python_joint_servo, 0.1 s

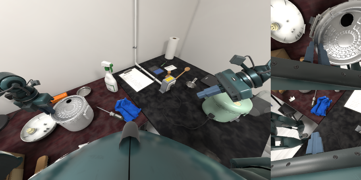R joints 85 97 -83 122 -49 67 -63, 336 -287 296, 11 70 -71, 99 -17 -1, 0. L joints 35 85 -44 112 -98 83 30, 362 428 165, 0 1 -100, 8 -100 -1, 12. Torso joints 410. Base. Head -2 47. Camera 109 -3 587, 68 -3 -74, -4 -100 0
right.servo_j([1.476, 1.696, -1.455, 2.126, -0.861, 1.176, -1.108])
right.gripper.move(0.000)
left.servo_j([0.615, 1.488, -0.773, 1.958, -1.704, 1.457, 0.528])
left.gripper.move(0.012)
torso.move(0.410)
base.move(0.000, 0.000, 0.000)
head.move(-0.044, 0.827)

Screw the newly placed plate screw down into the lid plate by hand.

right.gripper.move(0.003)
left.servo_j([0.604, 1.489, -0.762, 1.961, -1.706, 1.454, 1.018])
